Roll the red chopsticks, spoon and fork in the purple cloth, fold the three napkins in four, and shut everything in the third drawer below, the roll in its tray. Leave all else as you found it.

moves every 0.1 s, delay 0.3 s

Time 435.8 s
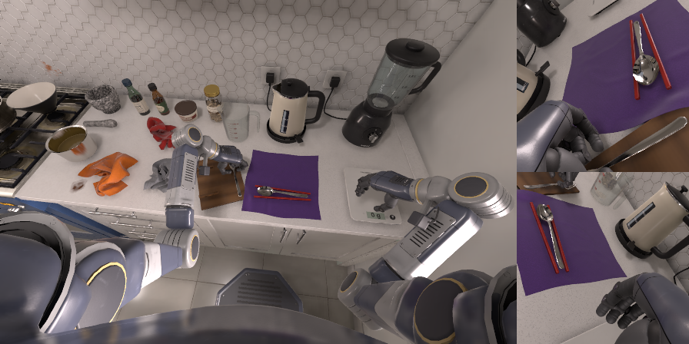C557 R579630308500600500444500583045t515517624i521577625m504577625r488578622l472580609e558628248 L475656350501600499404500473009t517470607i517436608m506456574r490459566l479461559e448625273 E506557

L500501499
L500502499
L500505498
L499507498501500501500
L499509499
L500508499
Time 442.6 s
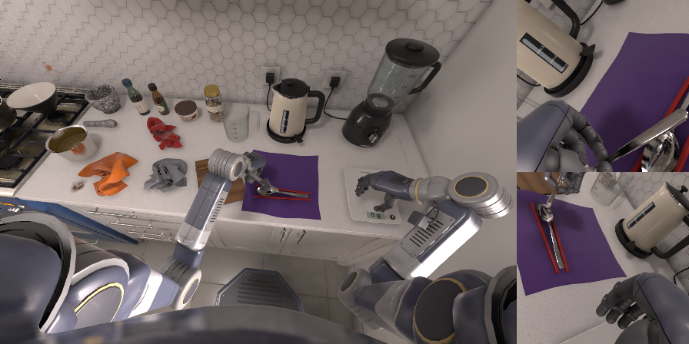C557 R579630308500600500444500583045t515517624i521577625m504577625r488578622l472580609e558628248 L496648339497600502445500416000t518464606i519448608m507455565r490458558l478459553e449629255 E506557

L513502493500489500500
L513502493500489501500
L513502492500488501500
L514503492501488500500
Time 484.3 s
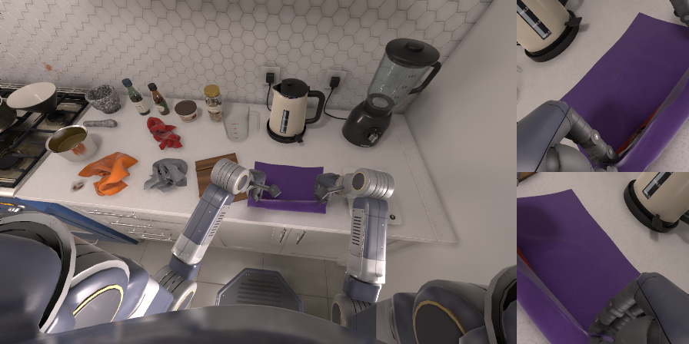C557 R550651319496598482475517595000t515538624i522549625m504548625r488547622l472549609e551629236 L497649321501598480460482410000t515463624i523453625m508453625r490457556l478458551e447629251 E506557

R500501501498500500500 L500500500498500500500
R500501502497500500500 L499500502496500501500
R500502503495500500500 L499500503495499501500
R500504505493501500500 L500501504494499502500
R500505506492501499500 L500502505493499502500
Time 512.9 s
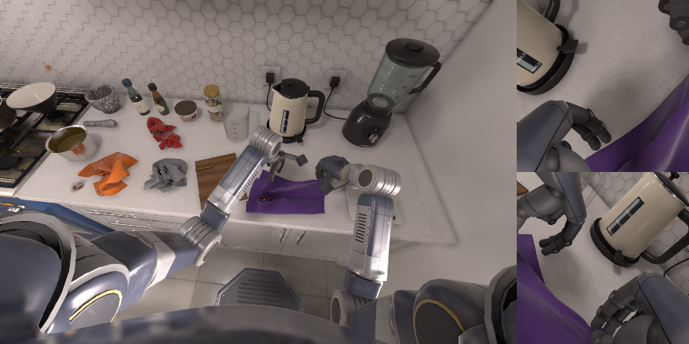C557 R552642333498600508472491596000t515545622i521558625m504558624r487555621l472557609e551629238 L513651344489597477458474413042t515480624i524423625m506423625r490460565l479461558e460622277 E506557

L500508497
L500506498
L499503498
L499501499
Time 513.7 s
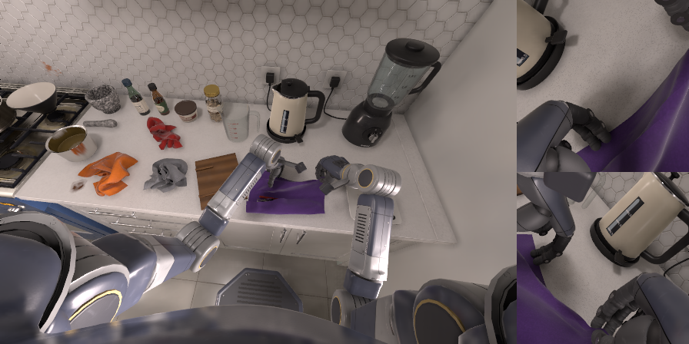C557 R552642333498600508472491596000t515545622i521558625m504558624r487555621l472557609e551629238 L513657342489597477458474413046t515483624i524422625m506423625r490460566l479461560e459623275 E506557

L499499498t500492499i500504499m500504499r500500499l500500499
Lt500498500i500501500m500501500r501500500l501500500
Lt500492499i500504500m500504499r500500499l500500499
Lt500501500i500500501m500500501r500500501l500500501
L499500498t500495500i500503500m500503500r499500500l500500499
L499500497t500500501i500503500r500500501l500500501
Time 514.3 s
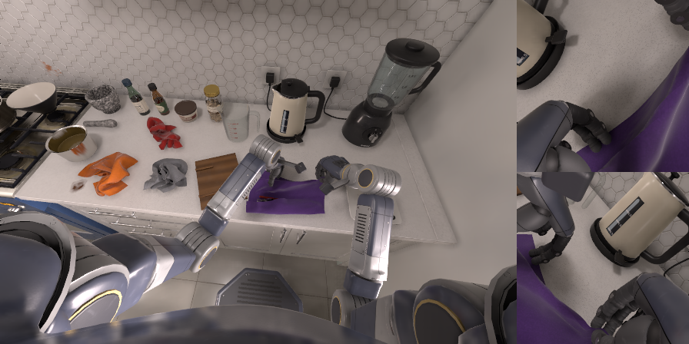C557 R552642333498600508472491596000t515545622i521558625m504558624r487555621l472557609e551629238 L513657342489597477458474413039t515479624i524424625m506425625r490460566l479461559e459623274 E506557

L499500497t500498500
L499500497t500493499i500505499m500505499r500499498l501500498
Lt500499500i500501500m500501500r500499500l501500500
L499499498t500496500i500502500m500502500r500500499l500500499
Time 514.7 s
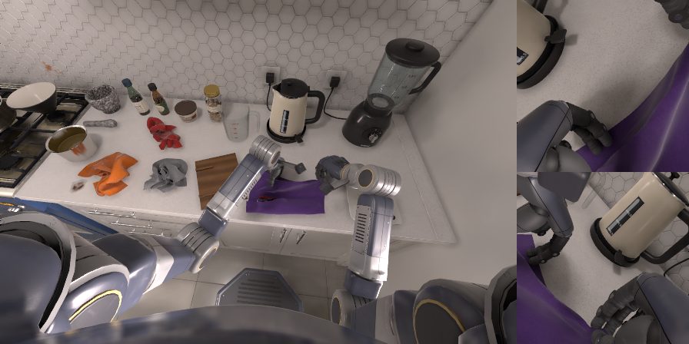C557 R552642333498600508472491596000t515545622i521558625m504558624r487555621l472557609e551629238 L513657341489597477458474413033t515476624i524428625m506428625r490460566l478461559e459624274 E506557

L499499497t500500501i500502501m500502501r500501501l500500501
L498500497t500497500i500504500m500504500
L498500497500500501500i500505500m500505500r500500501
L499500497t500496500i500506500m500505500
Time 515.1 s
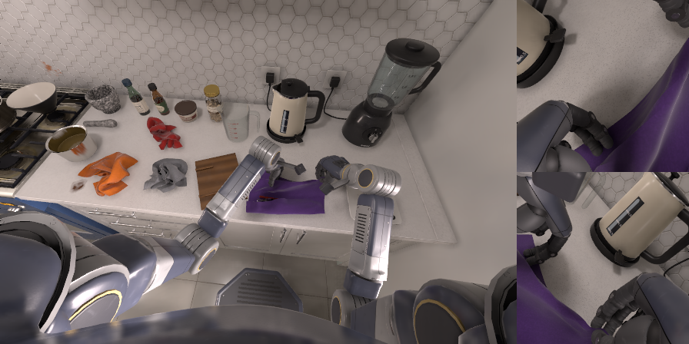C557 R552642333498600508472491596000t515545622i521558625m504558624r487555621l472557609e551629238 L512657341489597477458474413026t515472624i524431625m506431625r490459565l479461559e458624273 E506557

L499500497t500499500i500503500m500502500
L499500497t500496499i500502499m500502499r500500499
L499500497t500498500i500504500m500503500r499500500
L499500497t500497500i500504500m500504500r499500500
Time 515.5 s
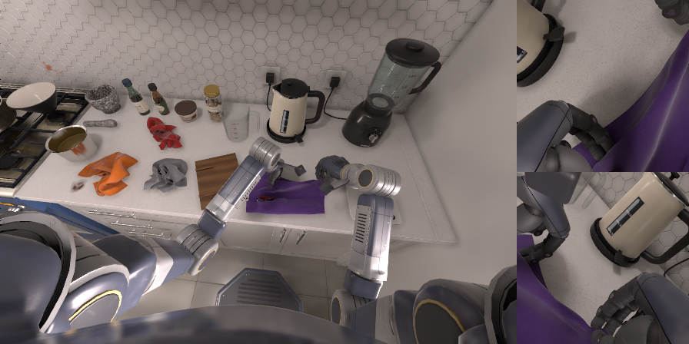C557 R552642333498600508472491596000t515545622i521558625m504558624r487555621l472557609e551629238 L512657340488597477458474413017t515469624i524437626m506437625r490460566l479461559e458624273 E506557

Li500504501m500504501
L499499498t499497500i500505500m500505500
L498499498t499497500i500506500m500505500r501500500
L498500497i500507500m500505500
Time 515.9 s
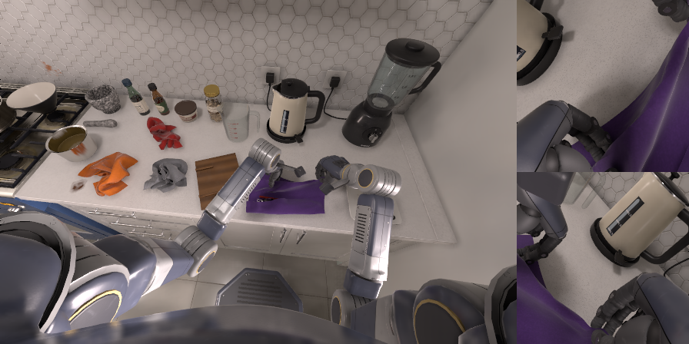C557 R552642333498600508472491596000t515545622i521558625m504558624r487555621l472557609e551629238 L512658339488597477458474413011t516466624i524441625m506440625r489460566l479461559e458624272 E506557

Lt500497500i500506499m500505500
Lt500497500i500507498m500505500
Lt500496501m500505500
Lt500496500m500506499
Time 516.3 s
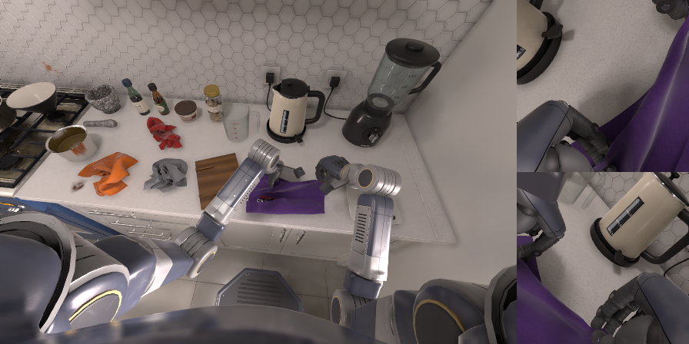C557 R552642333498600508472491596000t515545622i521558625m504558624r487555621l472557609e551629238 L511658339488597477458474413002t515463624i524447626m506446625r490460566l479461559e457625272 E506557

Lt500494499m500505499
Lt501493499i499500500m500503499
Lt501488496i498503499m499506497r500500499l500500499
Lt502481494i497506498m498509495r500500497l500500497
Lt502478492i497509497m498511494l501500497
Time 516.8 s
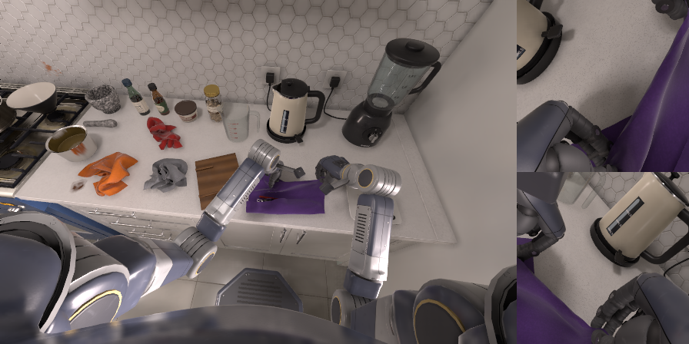C557 R552642333498600508472491596000t515545622i521558625m504558624r487555621l472557609e551629238 L511658339488597477458474413000t515462626i524450625m507450627r490460566l479461559e457625272 E506557

Lr500500497
Lr500500497l501499498
Lm499511494l500500498
L499499499r500500497l500500498
L499497498501500499500r500500497l500500498
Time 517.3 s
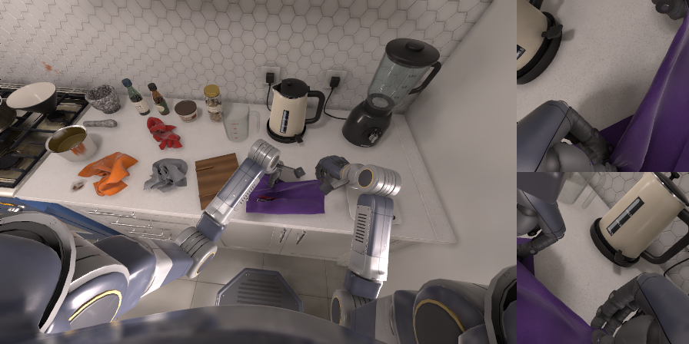C557 R552642333498600508472491596000t515545622i521558625m504558624r487555621l472557609e551629238 L511658339488597477458474413000t514461625i524451625m506450627r491460562l479461556e457625272 E506557

R500499498 L498494498502500499500l500499498
R499498497 L497491497504500498500r499499498l500499498
R499498496 L497489497505500497500
R499498496 L497488497505500497500r500499498l500499499
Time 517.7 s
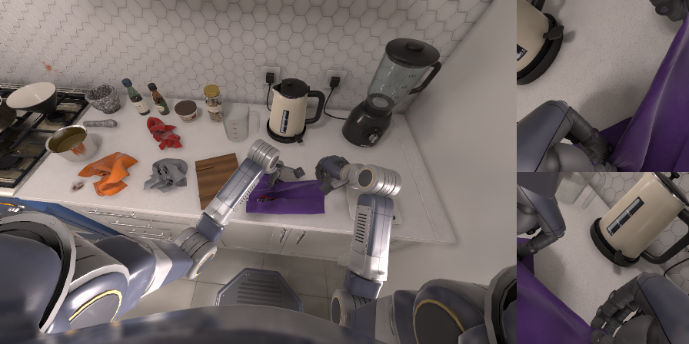C557 R552642333498600508472491596000t515545622i521558625m504558624r487555621l472557609e551629238 L511657338489597478458475413000t514461625i524451625m506450627r491460559l479460553e457625271 E506557

R499498496 L497488497505500498500r500499499l500499499
R499498496500499500500 L497488496506500498500
R500498495 L496488495506500497500r500499499
R500498494501500500500 L496489494505500497500r500499499
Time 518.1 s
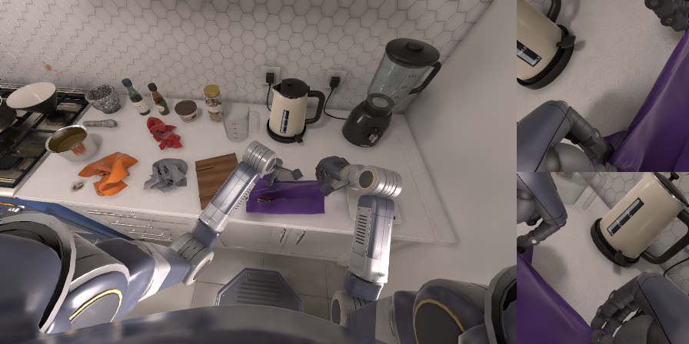C557 R552641332498600508472491596000t515545622i521558625m504558624r487555621l472557609e551629238 L510652338493599485457484411000t514461625i524451625m506450627r490459557l478459552e455626268 E506557

R499498493 L496490492505500497500i497509496r500499499
R499498493502500501500 L496490491506500497500
R499497492 L495491490506500497500
R500497492502500501500 L495491490506500498500
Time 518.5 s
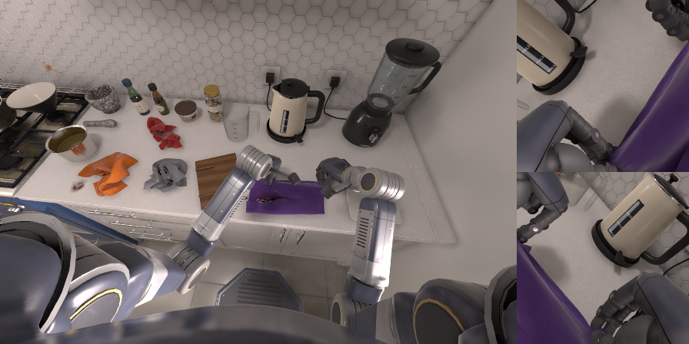C557 R552641330498600509472491595000t515545622i521558625m504558624r487555621l472557609e551629236 L509648336497600493457492410000t514461625i524451625m506450627r490458556l478458551e453627264 E506557

R500497493 L496491491506500498500
R500498493501500500500 L496492491505500497500
R499498494501500500500 L496493493504500498500
R500499495 L496495495503500499500m499511494
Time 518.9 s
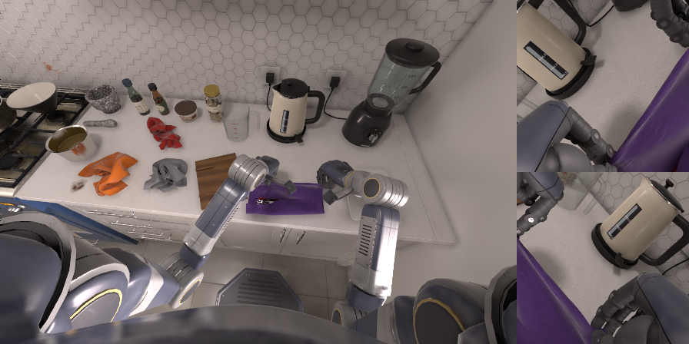C557 R552639328496599512472488595000t515545622i521558625m504558624r487555621l472557609e550629232 L508644333501600502457502410000t514461625i524451625m506450627r490458556l478458551e450629257 E506557

R500500497501500500500 L498497497
Lt502478492
hold
hold
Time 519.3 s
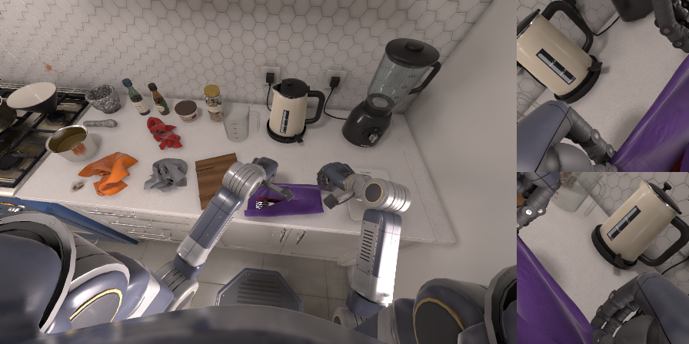C557 R552639326496599513472486595000t515545622i521558625m504558624r487555621l472557609e550629230 L507641331504600507457508410000t515461625i524451625m509450627r490458556l478458551e448629252 E506557

R500500501 L499501500
R501501503499500499500 L499502502
R501502506498500499500 L498503505499500500500
R500503509498500499500 L498504508498500501500
R501504511498500499500 L499506509497500501500
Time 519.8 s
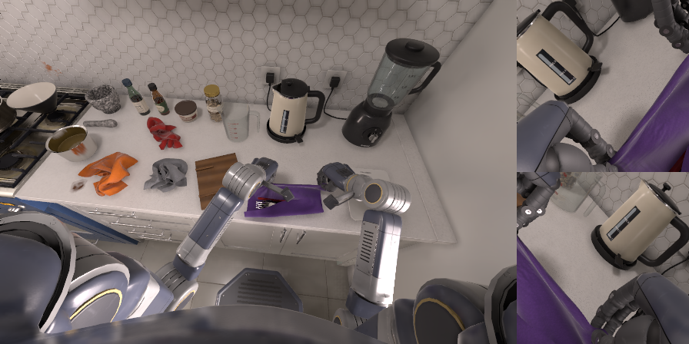C557 R552639326496599513472486595000t515545622i521558625m504558624r487555621l472557609e549629229 L507641331504600508457508410000t515461626i524451625m509450627r490458556l478458551e447629252 E506557

R501505511497500499500 L499506509497500501500
R501505511497501499500 L498506510498500501500
R501505511498501499500 L498506510498500501500
R502505511498500499500 L498506509497500502500
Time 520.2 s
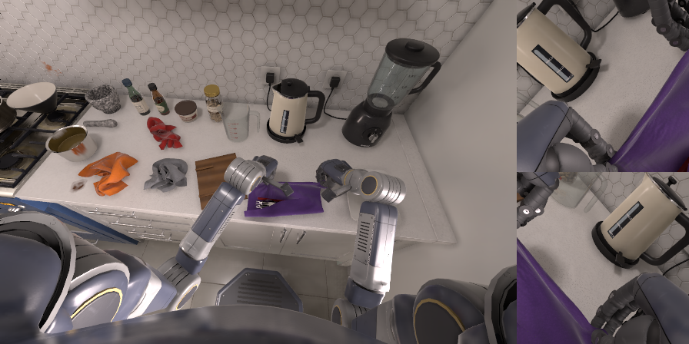C557 R552641330497599510471490595000t515545622i521558625m504558624r487555621l472557609e550629234 L507643334503600504457505410000t515461625i524451625m508450627r490458556l478458551e449629255 E506557

R502505511497500499500 L498507509497500502500
R501506510497500499500 L498508509497500502500
R501506509498500499500i499492497 L498509508496500502500
R501506507498500498500 L497510508495500502500
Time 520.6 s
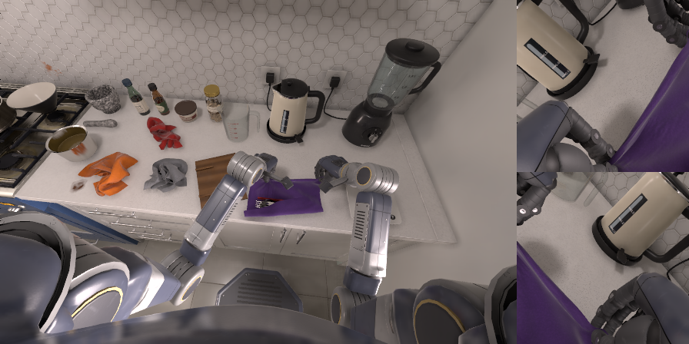C557 R553643335498600506472494596000t516545622i521558625m504558624r487555621l472557609e551629240 L507646338500600501457501410000t515461625i524451625m508450627r490458556l478458551e450629259 E506557

R501507507 L497511507494500503500
R501507507498500499500 L497510506495500503500
R502506506 L497509506495500502500
R502504504499501499500 L497508505496499502500
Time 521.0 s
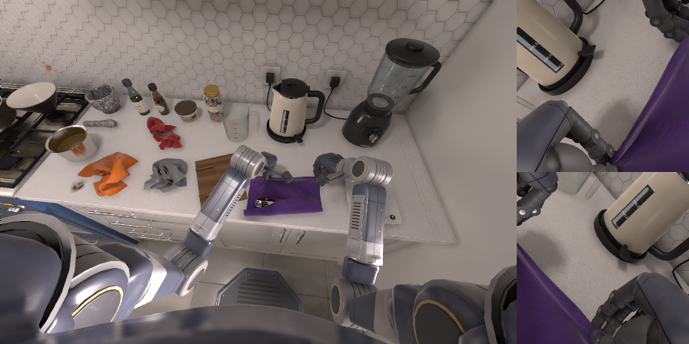C557 R553646339499600502471498596000t516546622i521559625m504558624r487555621l472557609e552629245 L506650341498600494457494410000t515461625i524451625m508450627r490458556l478458551e452628263 E506557

R502503503499501499500 L497505503
L497502500499500501500
L497501499
hold
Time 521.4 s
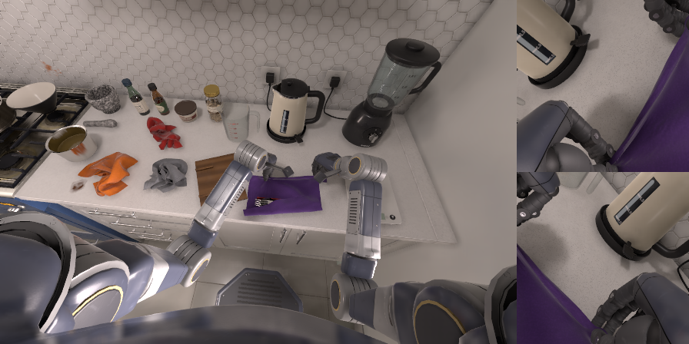C557 R553649341500600500472500596000t516546622i521559625m504558624r487555621l472557609e552629247 L506654343495599488457487410000t515461625i524451625m508450627r490458556l478458551e454626267 E506557

hold
hold
hold
hold
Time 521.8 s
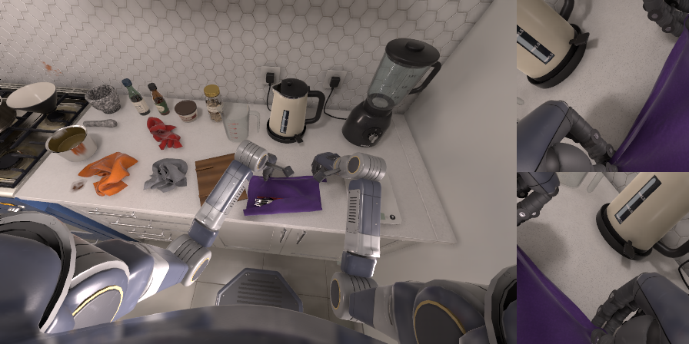C557 R553649341500600499472501596000t516546622i521559625m504558624r487555621l472557609e552629248 L506654343494599488457487411000t515461625i524451625m508450627r490458556l478458551e454626267 E506557

L500499499500500500500
hold
L498500499
hold
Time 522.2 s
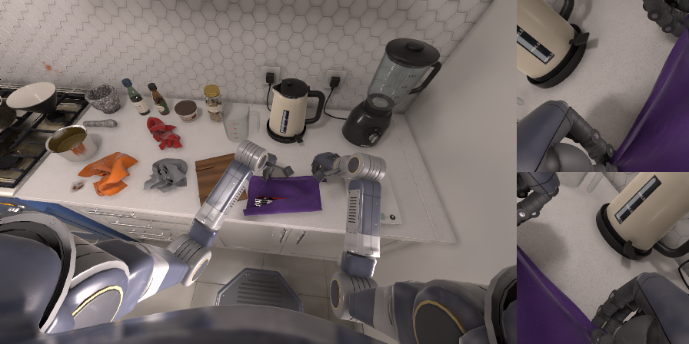C557 R553649341500600499472501596000t516546622i521559625m504558624r487555621l472557609e552629247 L506654343494599488457487411000t515461625i524451625m508450627r490458556l478458551e454626267 E506557

hold
hold
hold
L497501500t501485495i498504499m498506496r500501502l500501501
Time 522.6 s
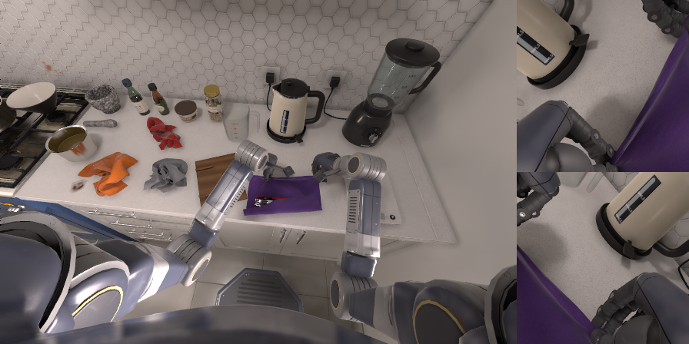C557 R553649341500600499472501596000t516546622i521559625m504558624r487555621l472557609e552629247 L506654343495599488457487411000t515461625i524451625m508450627r490458556l478458551e454626267 E506557

L496501500t501496498i499496500m499498498r500502506l501501503
Lt500502499i500491501m498494499l501502507
Li500491501m499494499
Lt499503499i501490499m498495499r500500502
Lt500501500i501493500m499498500r500500502l500500502
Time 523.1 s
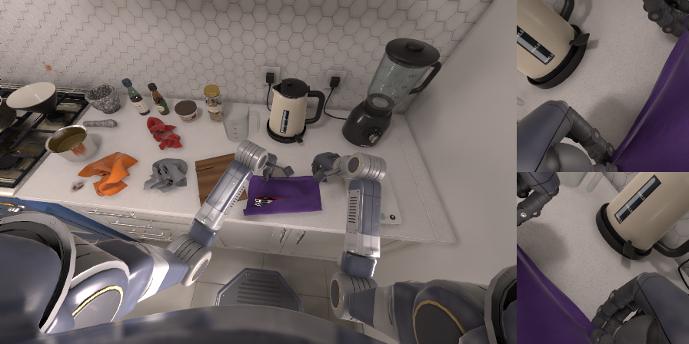C557 R553649341500600499472501596000t516546622i521559625m504558624r487555621l472557609e552629247 L506654344495599488457487411000t516461625i524448626m508448626r490459560l479460553e454626267 E506557

Li501497499r500500502l500500502
Lt500502500i500500499m500498500r500500502
R499499499 Lr500500502
hold
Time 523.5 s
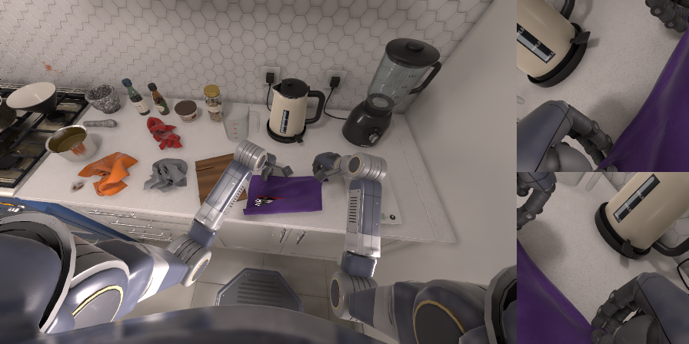C557 R553649341500600500472501596000t516546622i521559625m504558624r487555621l472557609e552629248 L506654344494599488457487411007t515463624i524441626m506443625r490460563l479461558e454626267 E506557

hold
Lt500503500i500498500m500498500
hold
Lt500504500i500496500m500496500
Lt500503500
